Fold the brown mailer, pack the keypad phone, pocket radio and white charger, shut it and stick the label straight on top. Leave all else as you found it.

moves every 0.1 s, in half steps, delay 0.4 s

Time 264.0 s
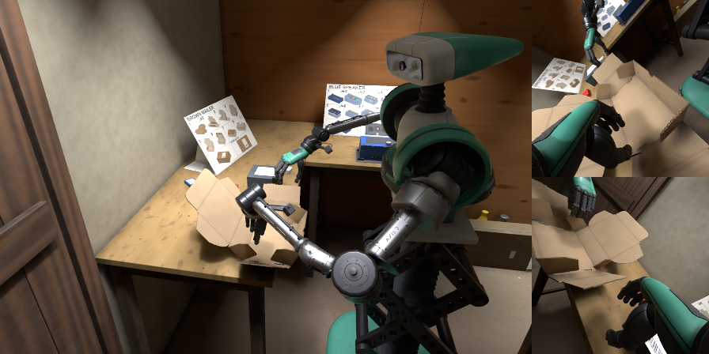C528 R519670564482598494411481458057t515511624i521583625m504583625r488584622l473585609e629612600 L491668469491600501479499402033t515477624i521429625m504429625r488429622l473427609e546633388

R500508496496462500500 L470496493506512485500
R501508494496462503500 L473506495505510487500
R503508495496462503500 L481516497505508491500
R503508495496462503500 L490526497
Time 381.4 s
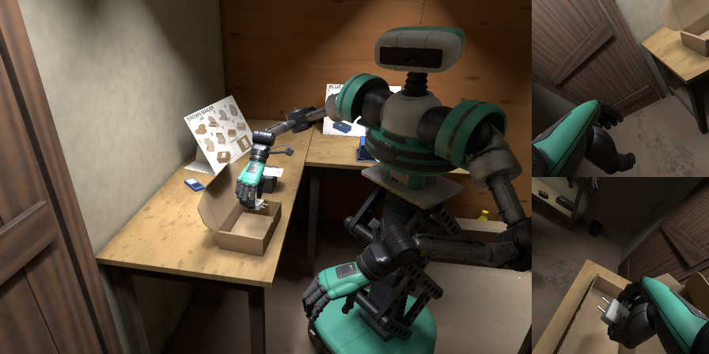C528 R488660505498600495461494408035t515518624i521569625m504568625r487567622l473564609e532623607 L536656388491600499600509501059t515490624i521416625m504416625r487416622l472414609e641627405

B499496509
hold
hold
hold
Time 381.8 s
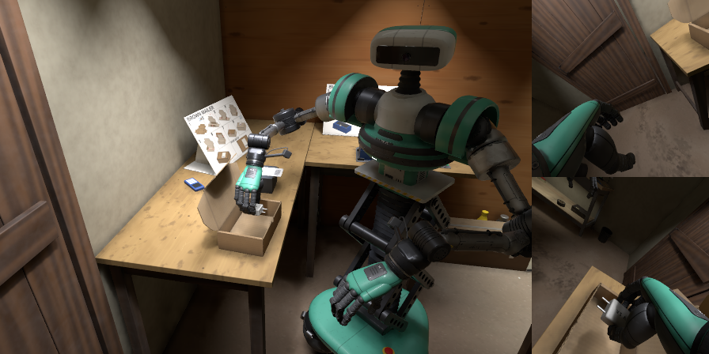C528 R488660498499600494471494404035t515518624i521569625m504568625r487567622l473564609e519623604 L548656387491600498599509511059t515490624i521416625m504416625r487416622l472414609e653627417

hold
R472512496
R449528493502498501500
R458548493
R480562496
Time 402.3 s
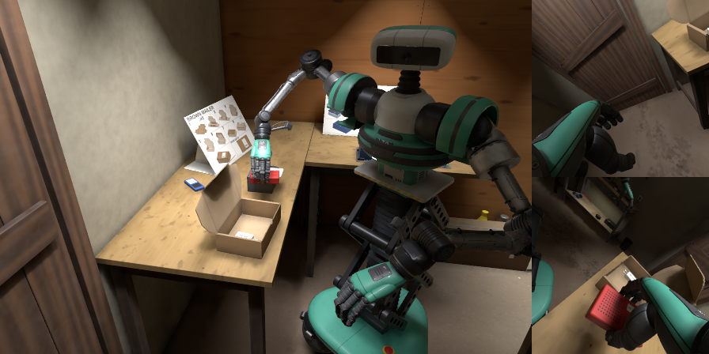C528 R496660553500600496496496400061t515510624i521587625m504587626r488587622l472603603e546571633 L550656387491600498599509513059t515490624i521416625m504416625r487416622l472414609e654627418

R474508395499520502500
R478528422498516504500t499515499m500496499
R485550451499510502500
R493566478
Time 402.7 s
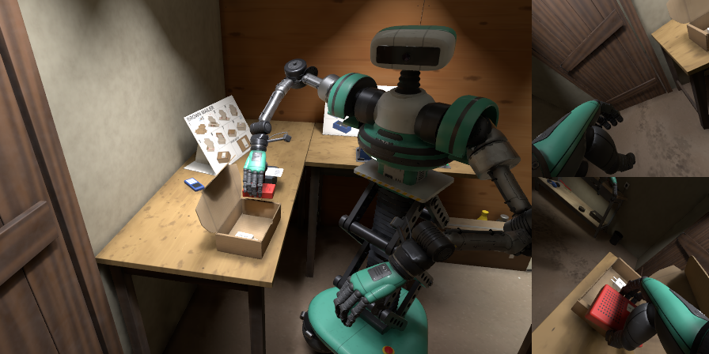C528 R491662529500600495482496402061t515510624i521587625m504587626r488587622l472603603e530579625 L549656387491600498599509513059t515490624i521416625m504416625r487416622l472414609e654627418

R497572496
R498572504
R499564502
R500550500
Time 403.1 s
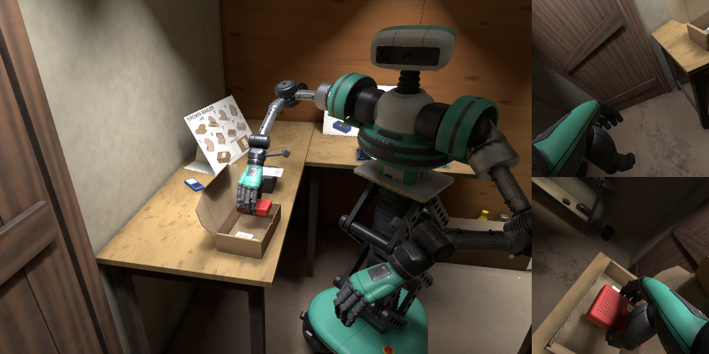C528 R488670514500600495473495404061t515510625i521587625m504587625r488587622l472603603e520598618 L549656387491600498599509513059t515490624i521416625m504416625r487416622l472414609e654627418

R500534500
R501518503
hold
hold
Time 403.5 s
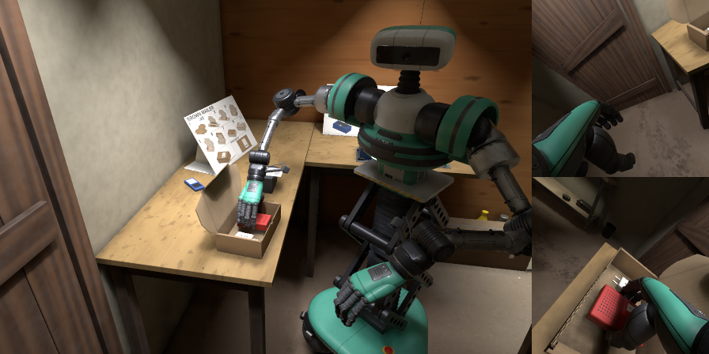C528 R488684514499600495472495404061t515510625i521587625m504587625r488587622l472603603e519606615 L549656387491600498599509513059t515490624i521416625m504416625r487416622l472414609e654627418

hold
R500502500t500511499i499494500m500496500r500498500
Rt500504500i500498500m500499500r500499500
Rt500499500i500501500m500501500r500501500
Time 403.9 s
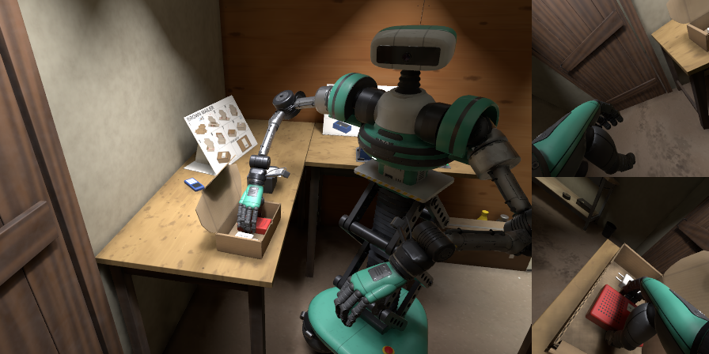C528 R488687514499600495472495404061t514510625i521587625m504587625r488587622l472603603e519608614 L550656387491600498599509513059t515490624i521416625m504416625r487416622l472414609e654627418

Rt500499500i500501500m500502500r500502500l500501500
Rt500498500i500502500m500502500r500502500
Rt500498500i500502500m500503500r500503500
Rt500493500i500506500m500505500r500506500
Rt500490500i500508500m500507500r500507500
Ri500505500m500505500r500505500l500502499
Rm500502500
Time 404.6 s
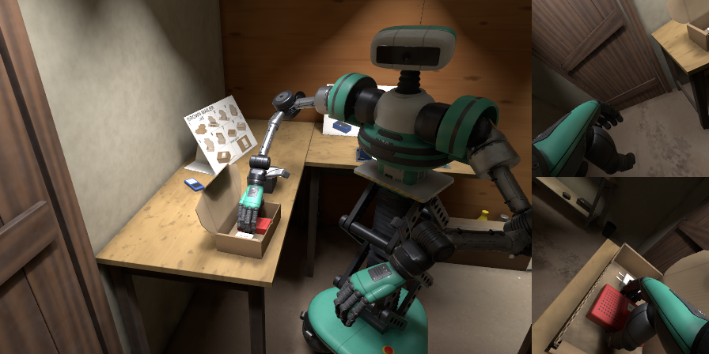C528 R488688514499600495472495404066t514508625i521589625m504589625r488589622l472603603e519609614 L549656387491600498599509513059t515490624i521416625m504416625r487416622l472414609e654627418

hold
R500496500
R500490500
R500472500
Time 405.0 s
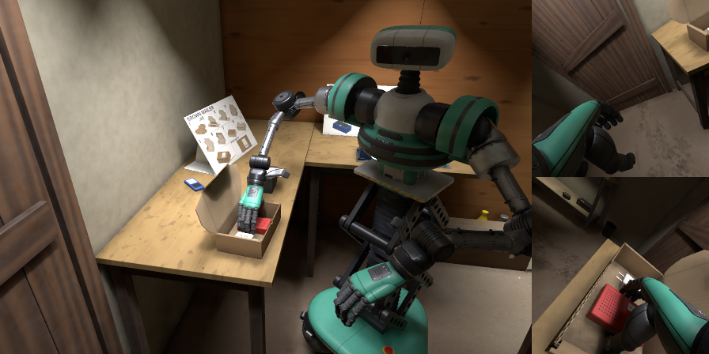C528 R488688514499600495472495404082t514499625i521596625m504596625r488596622l472603603e519609614 L549656387491600498599509513059t515490624i521416625m504416625r487416622l472414609e654627418

R500452500l500499500
R500432500l500498501
R501422498l500498501
R500424500l500497502
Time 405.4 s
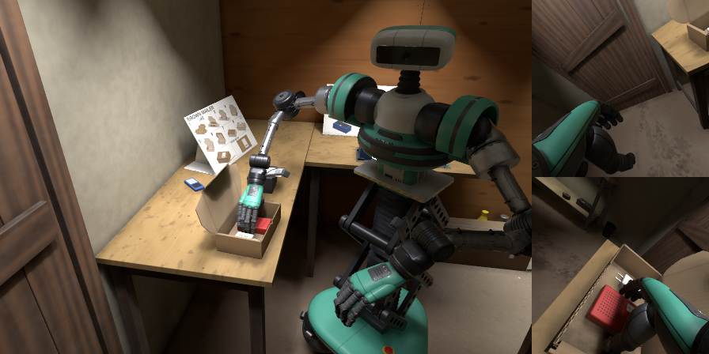C528 R488686514499600495472495404083t514498624i521596625m504596625r488596622l472604602e519608614 L549656387491600498599509513059t515490624i521416625m504416625r487416622l472414609e654627418

R503434506500500500500l500496502
R517448541
R532462581500498500500l500497502
R536478606501490498500l500497502
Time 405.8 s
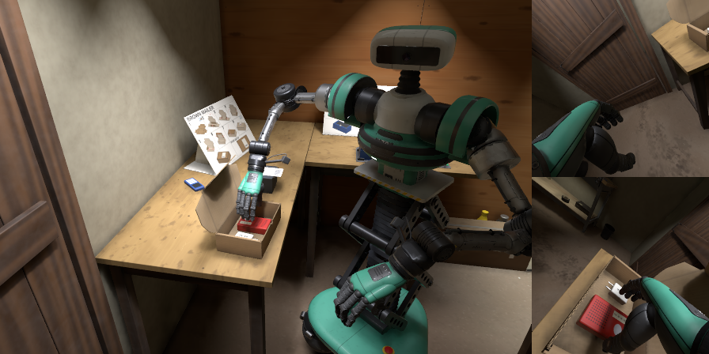C528 R488674514499600495472495404083t514498624i521596625m504596625r488596622l472603603e519602616 L549656387491600498599509513059t515490624i521416625m504416625r487416622l472414609e654627418

R530488614501482498500l500498501e572402534
R520494615500480500500e579444535
R518498614500478500500
R517500616501478498500
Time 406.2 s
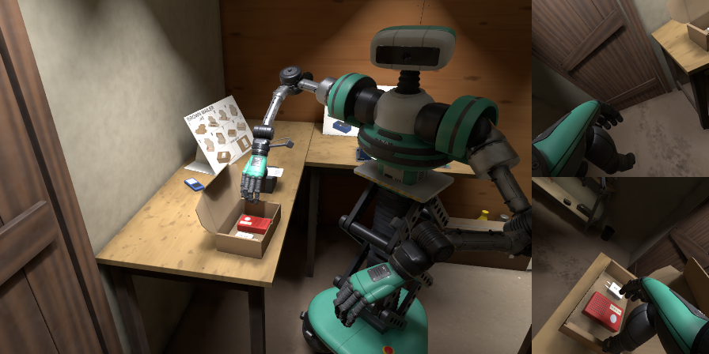C528 R492661526498600495474495404083t514498625i521596625m504596625r488596622l472598605e525585623 L549656387491600499599509513059t515490624i521416625m504416625r487416622l472414609e654627418

R514500614499478497500l499503499
R495502611501484498500
R469504604500490500500
R437506587502502501500
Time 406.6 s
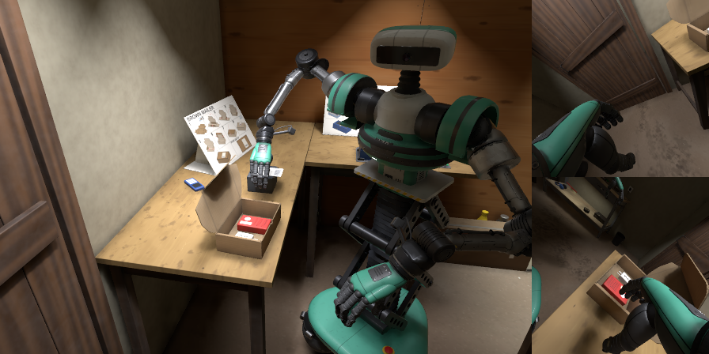C528 R497660550498600495489495401083t514498625i521596625m504596625r488596622l473594607e542570630 L549656387491600499599509513059t515490624i521416625m504416625r487416622l472414609e654627418

R411506568502512501500
R398508550503518504500
R393508538502522505500
R391510530503528504500
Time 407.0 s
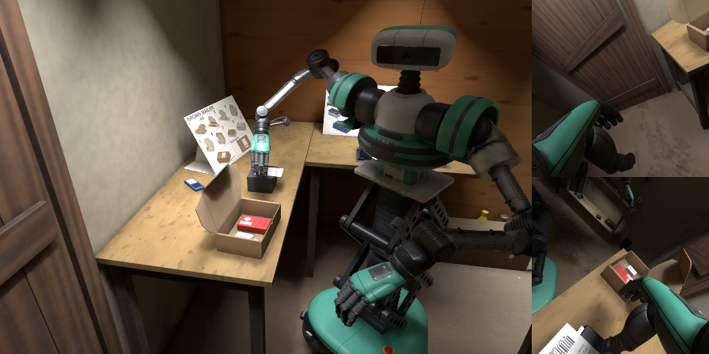C528 R494660572498600494498494400083t514498624i521596625m504596625r488596622l472597606e554572635 L550656387491600498599509513059t515490624i521416625m504416625r487416622l472414609e654627418

R390512527503532504500
R393516526504536505500
R395518523504538505500
R400520521504538505500
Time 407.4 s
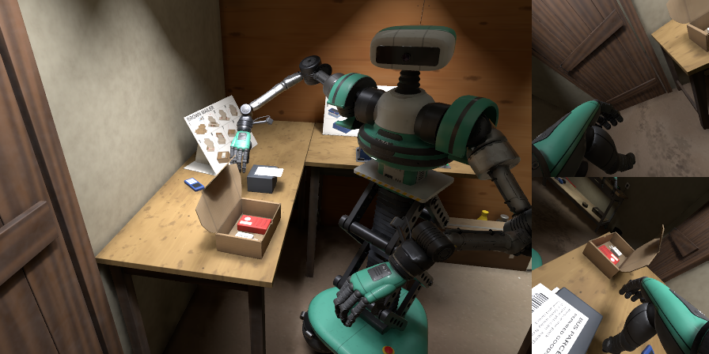C528 R472662583496600495484494401083t514498624i521596625m504596625r488596622l472597606e546577634 L549656387491600498599509513059t515490624i521416625m504416625r487416622l472414609e654627418

R404522519503540504500
R407522516503540504500
R408522514504540505500
R409524517504540505500
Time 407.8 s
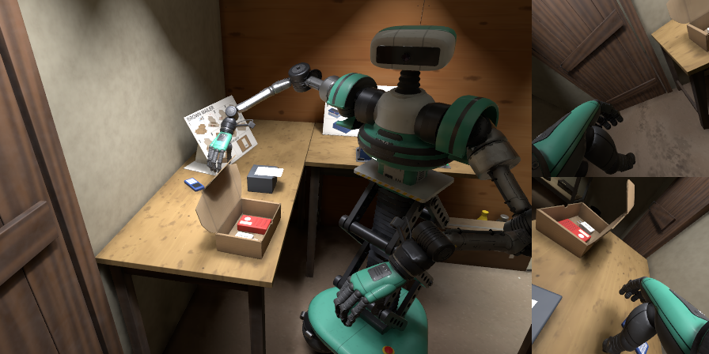C528 R449665588494600498459496409083t514498625i521596625m504596625r488596622l472597606e535584630 L549656387491600498599509513059t515490624i521416625m504416625r487416622l472414609e654627418

R415528515503538504500
R437542512503528504500
R463550505503516504500
R485534503
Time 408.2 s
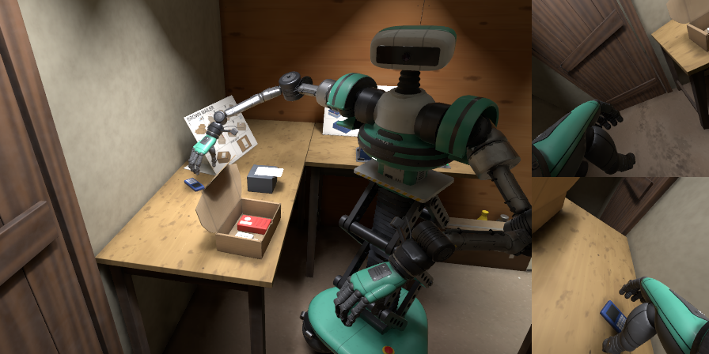C528 R431669591493600501437496422083t514498624i521596625m504596625r488596622l472597606e525591623 L549656387491600498599509513059t515490624i521416625m504416625r487416622l472414609e654627418

R496512500502502501500
hold
hold
hold
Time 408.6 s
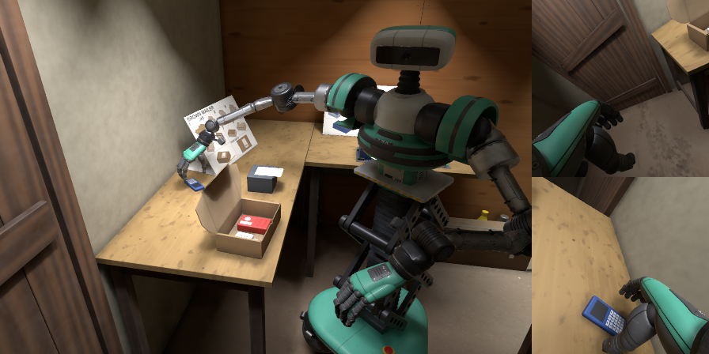C528 R417679594492600504422496437083t514498625i521596625m504596625r488596622l472597606e516600613 L549656387491600498599509513059t515490624i521416625m504416625r487416622l472414609e654627418

hold
hold
R500500500
hold
hold
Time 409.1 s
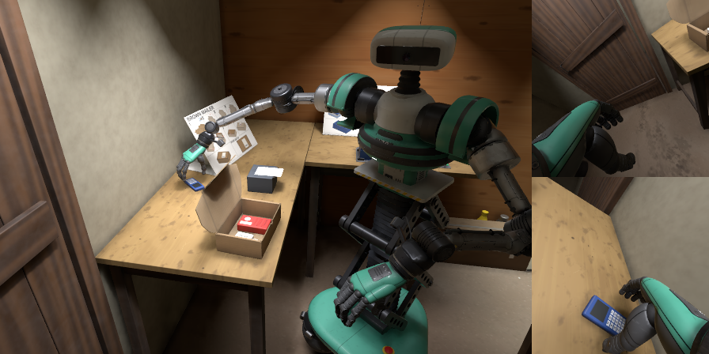C528 R417679594492600505422497437083t514498625i521596625m504596625r488596622l472597606e516601612 L549656387491600498599509513059t515490624i521416625m504416625r487416622l472414609e654627418

R500518500t501504500i500495500m500495500r500495500l500496502
R500536500
R500542500t500504500i500495500m500495500r500495500
R500538500t500504500i500495500m500495500r500495500l500496501
R502528501t500504500i500495500m500495500r500495500
R502520501t500504500i500495500m500495500r500495500l500495501
R500510500t500504500i500495500m500495500r500495500l500493501
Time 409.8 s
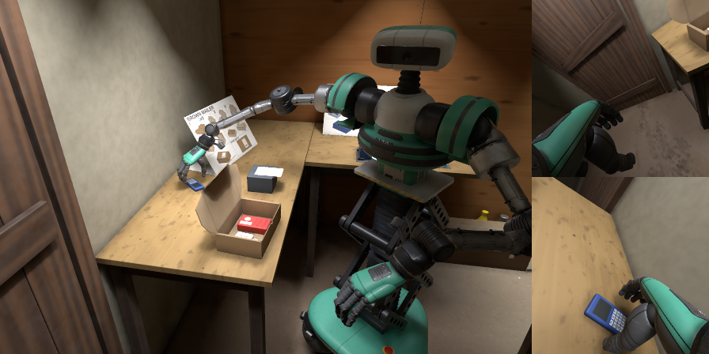C528 R417683594492600505422497437076t515501625i521592625m504592625r488593622l472594608e515603611 L550656387491600498599509513059t515490624i521416625m504416625r487416622l472414609e654627418

Rt500504500i500495500m500495500r500495500l500493500
Rt500505500i500495500m500495500r500495500l500495500
Ri500495500m500495500r500495500l500496500
Rt500505500i500495500m500495500r500495500l500494500
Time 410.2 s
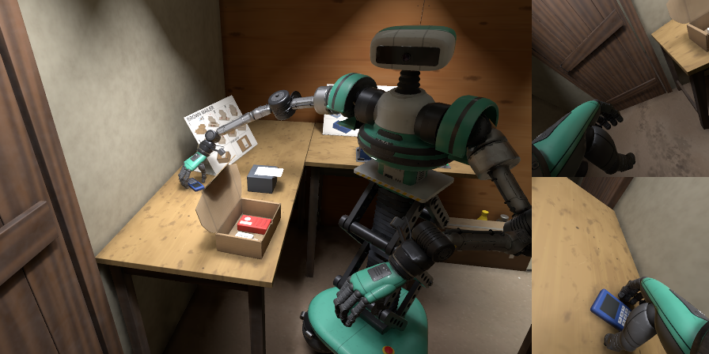C528 R417690594492600504422496438067t515505624i521586625m504587625r488587622l472589609e514607608 L549656387491600498599509513059t515490624i521416625m504416625r487416622l472414609e654627418

Rt500506500i500495500m500495500r500495500
Ri500495500m500495500r500495500l500495500
Rt500506500i500495500m500495500r500495500l500495500
Rt500506500i500495500m500495500r500495500l500495500
